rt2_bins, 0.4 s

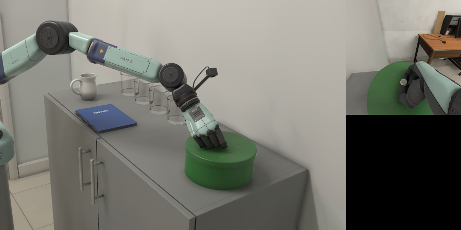R 724 504 86, 24 50 -83, 91 -42 1, 5, tips 18 31 106, 19 58 108, 6 44 69, -10 41 63, -21 40 55. Camera 1446 -218 590, -74 56 -38, 58 81 5

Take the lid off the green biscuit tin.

0 126 127 152 128 128 128 255 127 124 130 128 130 130 128 128 124 128 128 126 127 129 126
